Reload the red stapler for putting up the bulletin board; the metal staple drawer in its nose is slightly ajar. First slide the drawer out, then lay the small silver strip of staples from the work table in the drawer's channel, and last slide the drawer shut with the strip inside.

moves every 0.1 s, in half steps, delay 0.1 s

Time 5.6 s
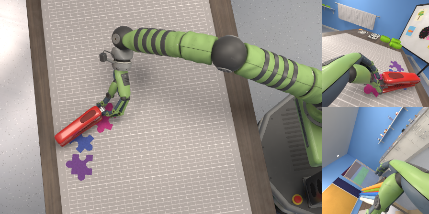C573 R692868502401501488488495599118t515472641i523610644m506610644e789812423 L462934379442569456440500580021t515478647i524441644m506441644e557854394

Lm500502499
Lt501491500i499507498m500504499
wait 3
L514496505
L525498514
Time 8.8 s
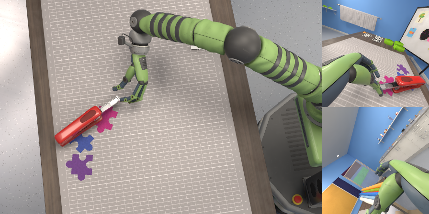C573 R692868503401501488488495599118t515472641i523610644m506610644e789812423 L477926389442569456440500580032t514483647i524435644m506435644e565843396

L503498498
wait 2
Lt500505500i499493501m500505497
Lt500519500i497479502m499519483
Lt500533498i495465501m500529461
Lt501537495i494463499m501525451
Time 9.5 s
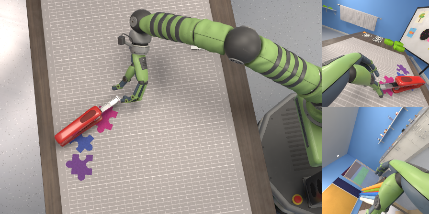C573 R692868503401501488488495599118t515472641i523610644m506610644e789812423 L477926389442569456440500580043t514494647i522421646m505449633e565843396

Lt501522496i494475497m502512461
Lt500516495
Lm500501492
Lt500505498m500499494
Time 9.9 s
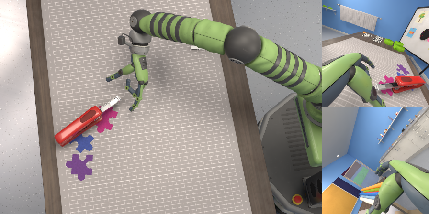C573 R692868503401501488488495599118t515472641i523610644m506610644e789812423 L477926389442569456440500580081t515525642i515390644m507467586e565843396

L506496501t500496501i500503500
L523498511502506499500t500489502i500509500
L542498524500512497500t500488504i500512500
L558498535500518497500t500488501i500512500
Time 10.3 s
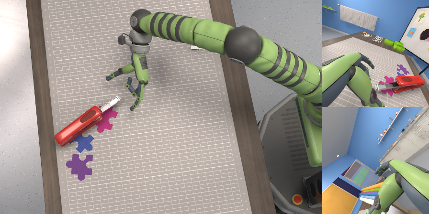C573 R692868503401501488488495599118t515472641i523610644m506610644e789812423 L478926390442570458441500581073t515519643i515396644m507466581e567841396

L567498540500520497500t500490500i500512500
L569500544500522497500t500491499i500512500
L571502542499522496500t500494500i500512500e533466491
L571500542499522496500t500495501i500512500
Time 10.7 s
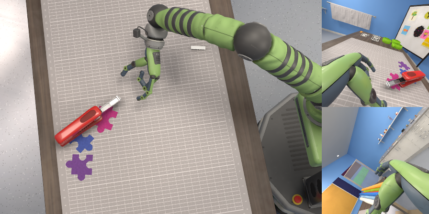C573 R692868503401501488488495599118t515472641i523610644m506610644e789812423 L489926398438570465452501588053t515507644i515412644m507466581e573834395

L571500542499522496500i500512500
L572500544502522496500t500494499i500512500
L572500544502522496500t500495500i500512500
L571500542500522497500t500491501i500512500
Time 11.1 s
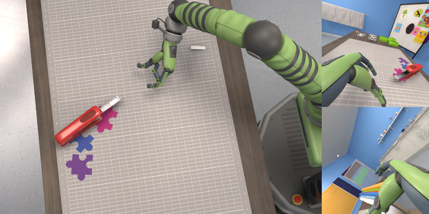C573 R692868503401501488488495599118t515472641i523610644m506610644e789812422 L501927407436572474464502593041t515503645i515427644m507466581e579829394

L571500542499520496500t500490501i500506500
L569502544499522496500t500489501i500505500
L568502542499522496500t499488501i500503500
L569502544500522497500t499488501
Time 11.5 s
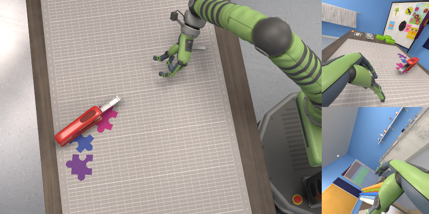C573 R692868503401501488488495599118t515472641i523610644m506610644e789812422 L513928415434573482477503597027t516492646i515436644m506465581e584825395

L571500542502522496500t499499500
L571500542502522496500t499498500i500505499m500502498
L568500542499522496500t499498500i500501500m500502500
L568500542499520496500t499495500
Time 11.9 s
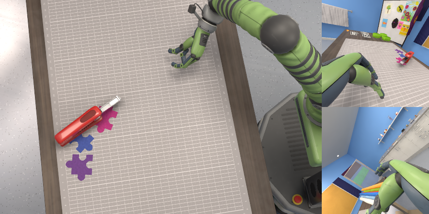C573 R692868502401501488488495599118t515472641i523610644m506610644e789812422 L525928423434575491490503599021t516489646i515440643m506465580e588822395

L566502543499520496500t499495500
L562500537500518497500t499495500i500499500
L554500533500516497500t499495500
L534500520500512497500t499495500
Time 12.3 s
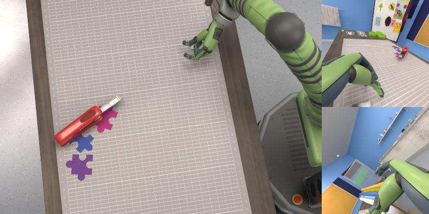C573 R692868503401501488488495599118t515472641i523610644m506610644e789812422 L536929431435576499502503600017t516484647i515439644m506465580e590821396

L518500511t498497500i500503499m500501500
Li500500501m500501501
Lt498498500i500502499m500501500
Lt499496500i500503499m501501497
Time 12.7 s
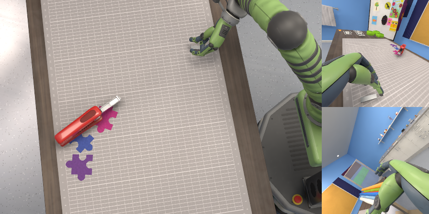C573 R692868502401501488488495599118t515472641i523610644m506610644e789812422 L539929434436577502506503600013t516481647i515441643m506465579e591820396

Lt499497500i500499500m500501501
Lt499498500
Lm500501501
hold
hold
Lt499499499m500501501
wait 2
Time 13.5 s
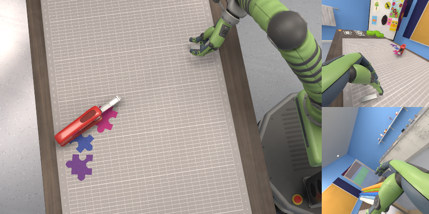C573 R692868502401501488488495599118t515472641i523610644m506610644e789812422 L539929434436577501506503600012t516479647i515438644m506465581e591820396

L500500497m500501501
hold
hold
L513514508498500501500m500501501
L527530517494500502500e468528534
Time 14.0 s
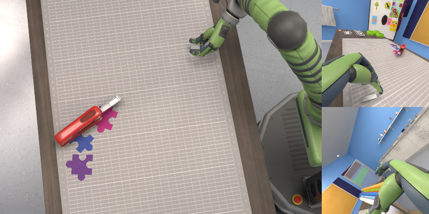C573 R692868502401501488488495599118t515472641i523610644m506610644e789812422 L539929433436577501506503600011t516478647i515438644m506465581e590821397

L537542523493500500500
L533542521493498500500
L522536513
L515530507
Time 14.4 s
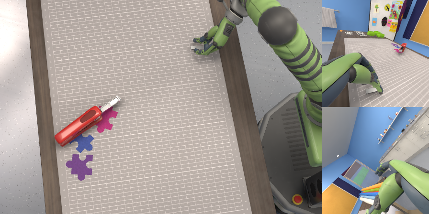C573 R692868503401501488488495599118t515472641i523610644m506610644e789812422 L544936437435576498506507600011t516478647i515438644m506466581e584827404

L506524501498500501500
L503520498
L500512497
hold
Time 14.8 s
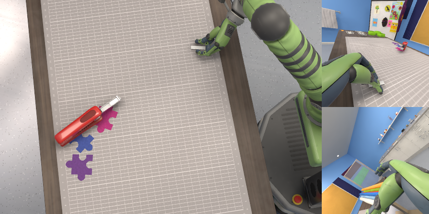C573 R692868502401501488488495599118t515472641i523610644m506610644e789812422 L545940438435576497505508600011t517478647i515438644m506466581e582829407

Lt498503499m500500501
Lt497498498i500503500
Lt497495498i500505500
Li500505500
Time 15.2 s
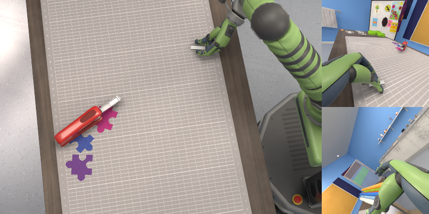C573 R692868503401501488488495599118t515472641i523610644m506610644e789812422 L545940438435576498506508600008t518475647i515439644m506465582e582829407

Lt497495499i500505500
Lt497495499i500505500m500501500
Lt497495499i500506500
Lt497499499i500502499
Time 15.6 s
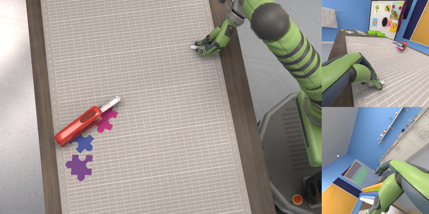C573 R692868502401501488488495599118t515472641i523610644m506610644e789812422 L545940438435576497505508600000t518468646i515445645m506466582e582829407

Lt497496499i500505497m500500497
Lt497496500m501500496
Lt497495500i500507498m501500496
Lt498495500i500505499m500500496
hold
Lm500500496
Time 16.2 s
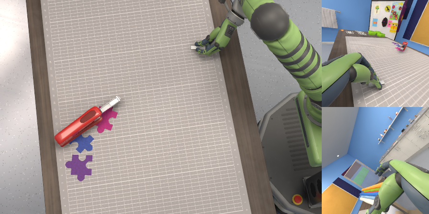C573 R692868502401501488488495599118t515472641i523610644m506610644e789812422 L545940438435576497505508600000t518467646i515446644m507466578e582829407

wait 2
Lm500500496
L502502499
L502500499
Lm500500496
L500498497
L500498497
L500496497m500500496
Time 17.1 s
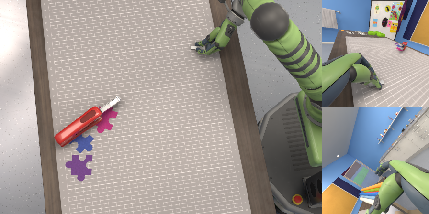C573 R692868503401501488488495599118t515472641i523610644m506610644e789812422 L545940438435576497505508599000t517467646i515447643m506466574e582829407

L500496497
L496488495
L490476490500498500500t498497500m501500498
L475458479500496500500m501500499
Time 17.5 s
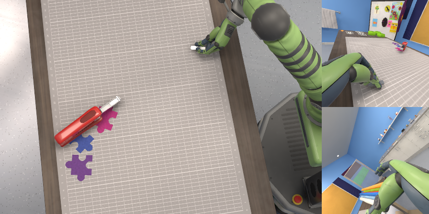C573 R692868503401501488488495599118t515472641i523610644m506610644e789812422 L545939437435576497505508600000t516466646i515447644m506466573e583828406

L455444466500492500500t499498500
L433440450500486500500
L415446438500480500500
R500500497 L402462428500474500500
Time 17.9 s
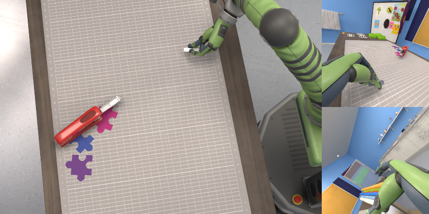C573 R692868502401501488488495599118t515472641i523610644m506610644e789812422 L534929430436576492498509600000t517466646i515447644m507466573e587823398

L396478425500472500500
L392490423500470500500
L390496422498468501500
L390496422498468501500m501500500e455532493
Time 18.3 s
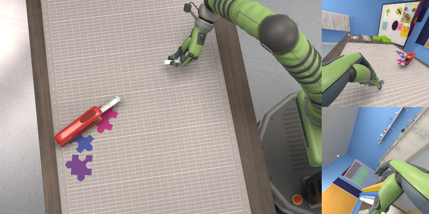C573 R692868502401501488488495599118t515472641i523610644m506610644e789812423 L516927416439577481480509598000t517466646i515447644m507466573e584825395

L392496423498468501500
L392496423500468500500
L392496420498468501500
L392496420498468501500
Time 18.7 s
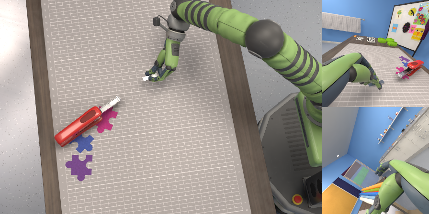C573 R692868502401501488488495599118t515472641i523610644m506610644e789812423 L497926402444577468461510592000t517466646i515447644m507466574e575832395

L392496420498470501500
L394494424500470500500
L401494429500472503500
L417494441500476503500
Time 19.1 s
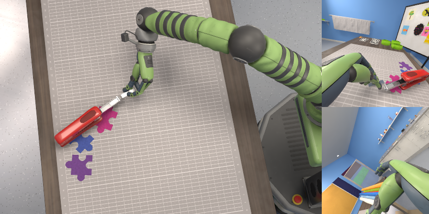C573 R692868502401501488488495599118t515472641i523610644m506610644e789812423 L481926390451577459447510584000t517466646i515447644m507466574e568840395

L440496455500482503500
L465496473
L484496485
hold
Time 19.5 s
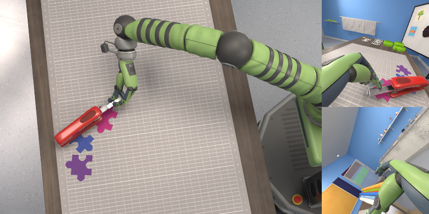C573 R692868502401501488488495599118t515472641i523610644m506610644e789812423 L470926382454576454438510578000t517466646i515447644m507466574e560850396

hold
hold
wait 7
Lt497498500m500500499
hold
